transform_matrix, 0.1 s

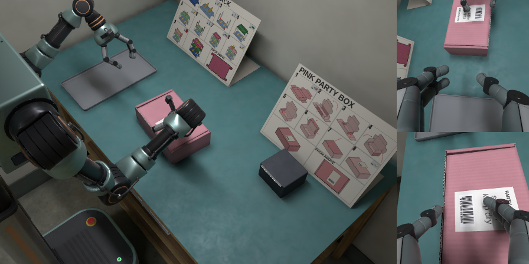R 482 -82 101, 0 62 -79, 99 -9 -6, 74, tips 0 -42 146, 12 40 147, -12 57 146. L 506 187 204, 22 -56 -80, -97 0 -26, 43, tips 0 31 145, 12 -30 147, -12 -29 147. Base. Camera -25 -864 1231, 40 47 -79, 77 -64 0
right matrix: 0.107 0.994 0.002 0.482 0.782 -0.085 0.618 -0.082 0.615 -0.065 -0.786 0.101; gripper: 0.074; thumb: 0.000 -0.042 0.146; index: 0.012 0.040 0.147; middle: -0.012 0.057 0.146
left matrix: -0.141 -0.966 0.216 0.506 -0.830 -0.004 -0.558 0.187 0.540 -0.258 -0.801 0.204; gripper: 0.043; thumb: 0.000 0.031 0.145; index: 0.012 -0.030 0.147; middle: -0.012 -0.029 0.147
base: 0.000 0.000 0.000

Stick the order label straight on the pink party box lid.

right matrix: 0.120 0.993 -0.015 0.460 0.782 -0.085 0.618 -0.080 0.612 -0.086 -0.786 0.095; gripper: 0.059; thumb: 0.000 -0.041 0.146; middle: -0.012 0.045 0.147
left matrix: -0.141 -0.966 0.217 0.506 -0.831 -0.004 -0.556 0.187 0.538 -0.259 -0.802 0.204; index: 0.012 -0.029 0.147; middle: -0.012 -0.030 0.147
